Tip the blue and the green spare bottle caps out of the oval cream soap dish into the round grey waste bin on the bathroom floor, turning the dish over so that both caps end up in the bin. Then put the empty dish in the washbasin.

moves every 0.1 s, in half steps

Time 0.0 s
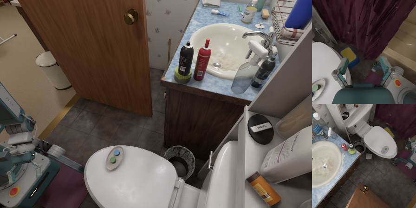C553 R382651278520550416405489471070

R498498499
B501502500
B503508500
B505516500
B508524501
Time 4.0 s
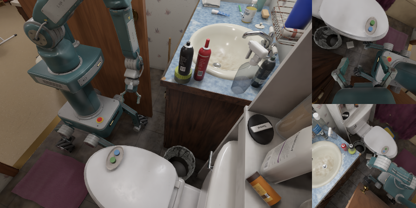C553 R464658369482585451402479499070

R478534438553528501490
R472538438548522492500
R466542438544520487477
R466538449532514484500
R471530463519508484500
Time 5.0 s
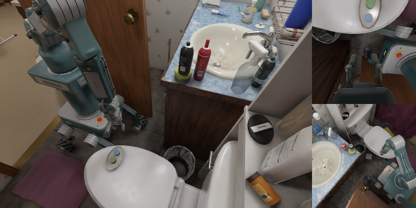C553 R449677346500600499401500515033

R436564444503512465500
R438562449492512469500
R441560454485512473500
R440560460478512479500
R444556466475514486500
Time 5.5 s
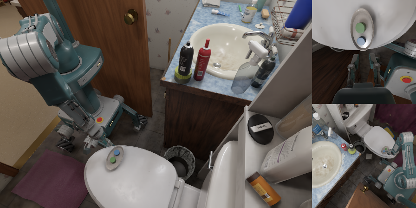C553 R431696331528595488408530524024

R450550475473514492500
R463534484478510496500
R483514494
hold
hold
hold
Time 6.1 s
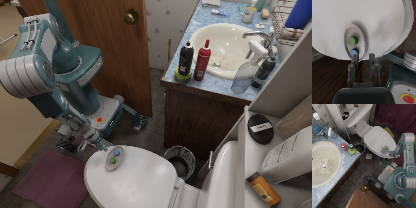C553 R425703328530592475410536526024

hold
hold
R501494503
hold
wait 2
R505518498500502500500
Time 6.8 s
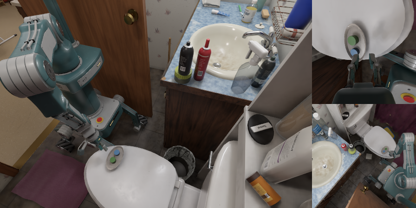C553 R426702328530592475410536526024

R509538493500504500500
R512544492
R512540492498502499500
R511534493
R508526495
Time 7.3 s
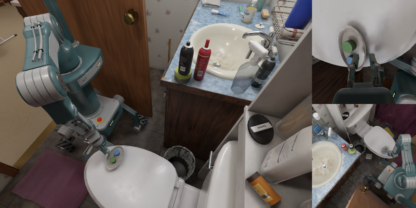C553 R429714326529592474411536527024

R506516496
R503508497
R500502500
hold
R499496502500500500476
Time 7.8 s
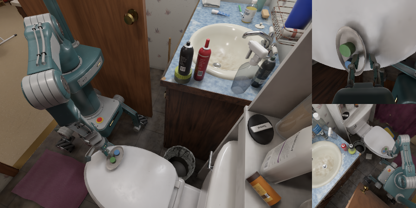C553 R430717325529592474411536528024

hold
hold
hold
hold
hold
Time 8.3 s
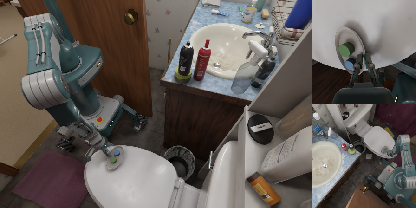C553 R430716325529592474411536528005

hold
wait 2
R500494500
R500490500
R500480500
R499470502
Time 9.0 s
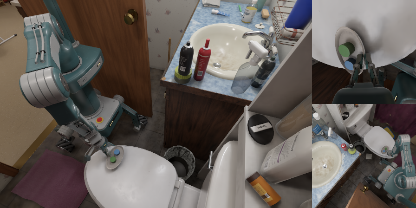C553 R430714325529592474411536528005

R504454501
R510442502
R520444503
R526454504
R518472503
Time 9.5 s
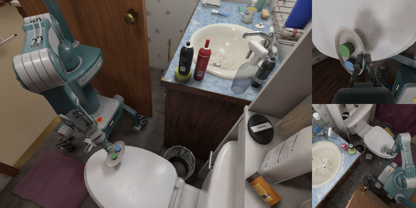C553 R434702326529592474411536528005

hold
hold
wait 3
R498498499
hold
hold
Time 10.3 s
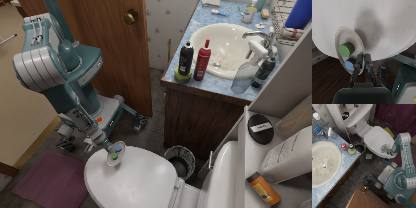C553 R434702325529592474411536528005

hold
R532496501503498499500
R567496504505496498500
R596498506506494496500
R610500510506494496500
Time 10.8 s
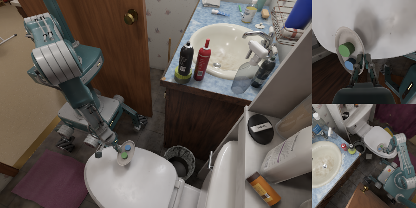C553 R450702326531593479411536526005

R620502511507494498500
R624502511505494498500
R624502513503496497500
R623504515503496499500
R625504515503498499500
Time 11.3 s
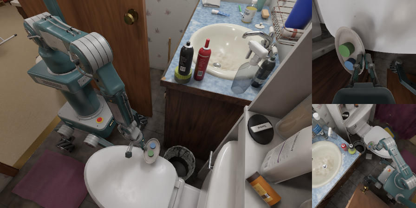C553 R484704329532593484410535524005

R625506515
R622508516500502496500
R621512518498504495500
R620516522497508492500
R619522524498510489500
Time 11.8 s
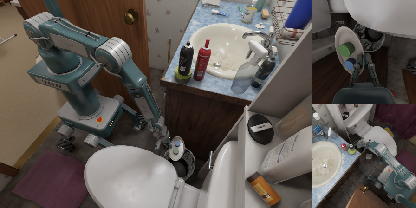C553 R518709335535592482412539528005

R615532524501516481500
R606540525505522476500
R590542523508528467500
R571538523514530458500
R548530520521532457500
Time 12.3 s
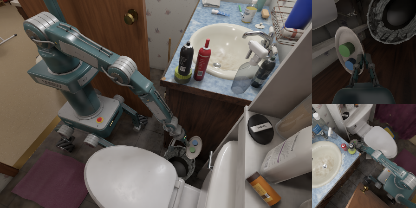C553 R542719341551583479431555547005

R531522520528532455500
R517518517532530456500
R507516515533528457500
R499512515536528460500
R493508512538528461500
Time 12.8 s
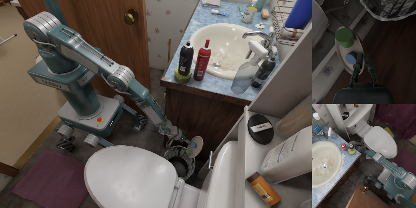C553 R547725347576562483475553581005

R491504507540526462500
R487500501540524462500
R484490496540524462500
R482482491540524462500
R477476487540522462500
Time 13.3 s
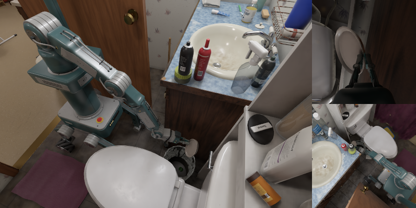C553 R544724346591539483509521597005

R473470486539520459500
R469462486536520456500
R464456487534520455500
R462450488531516452500
R461444490528514449500
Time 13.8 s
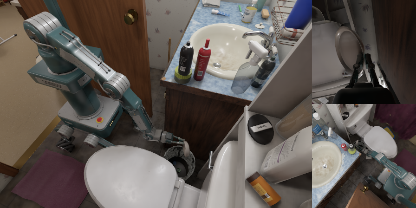C553 R536714343597509476526484595005

R460440493524512447500
R464432495522510446500
R467432498520506448500
R473436498515504450500
R477446500512502457500
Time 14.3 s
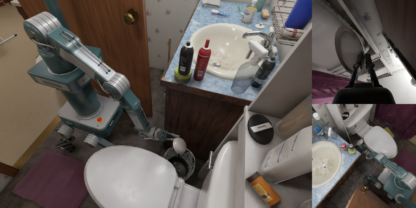C553 R526697341588467466516452586005

R482454502508500467500
R489470502503500480500
R496486500501500492500
hold
hold
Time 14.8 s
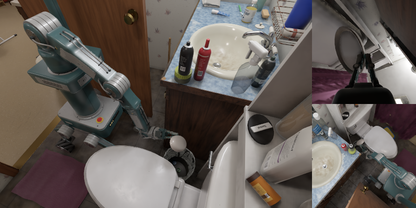C553 R524692342584458465509448585005

R499482502495500509500
R499464508490498522500
R497448514486498531500
R493438519481498538500
R487428523479496545500
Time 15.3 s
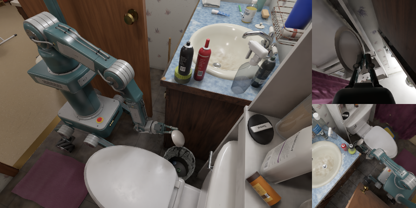C553 R522681345593477470520462590005

R482420525475494548500
R475410527475492550500
R469402531471488553500
R462398533471486553500
R457398533469484553500
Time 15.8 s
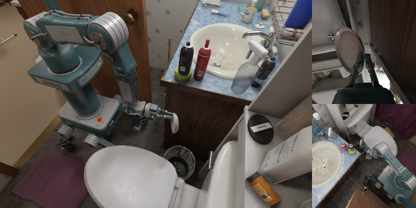C553 R514657353596518479522496598005

R455398534470482551500
R454400536471480549500
R453400538471478547500
R450400541471476547500
R453404546470474544500
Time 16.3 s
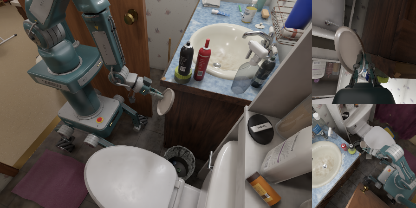C553 R501631364583554487497528596005

R454408553471474542500
R460414560471472542500
R466422568472468541500
R476430579474464539500
R491436586474464539500
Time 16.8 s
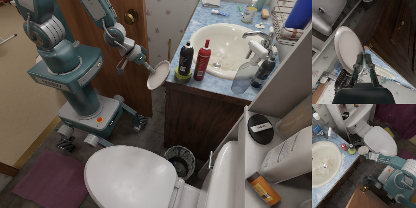C553 R493613380564576491462542582005

R511440590473462537500
R528446596474460535500
R549456598475460531500
R564466595477460528500
R582478587477462521500
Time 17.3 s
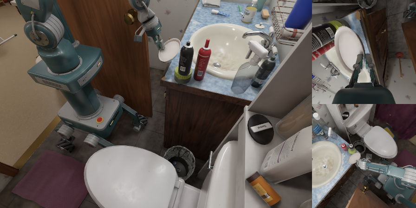C553 R506600407540591488422540548005

R595490577478464517500
R604504565482466513500
R607516556486468508500
R608526548490470505500
R608532543490472503500
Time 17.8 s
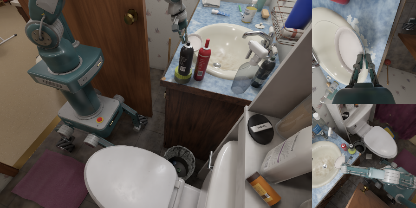C553 R535604423533593486408536516005

R606540542491474501500
R603548539494476500500
R598562535496476500500
R590572534496476500500
R580582532498476499500
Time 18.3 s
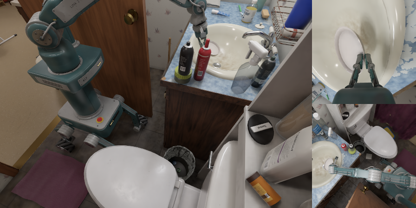C553 R562621434534593488406533492005

R572588530498478499500
R560588523501480498500
R548584520501480498500
R536570513501482496500
R524560511501486496500
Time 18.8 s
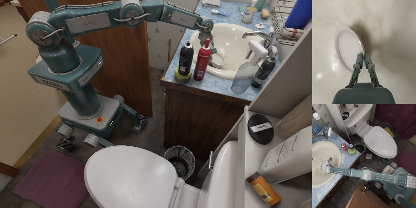C553 R576644441536593494409533475005

R515542506504490495500
R507532503503492497500
R503514499501494496500
hold
hold
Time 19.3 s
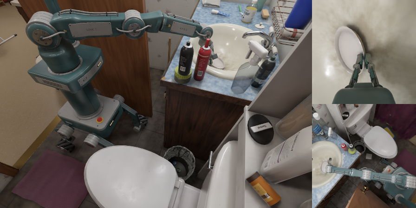C553 R578650442538593497411535470005

hold
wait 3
R494494498
hold
hold
R496496499
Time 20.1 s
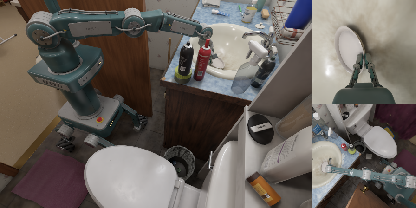C553 R578650441538593497411535470005

hold
R496498499
R496502499
R494504500
R494504500
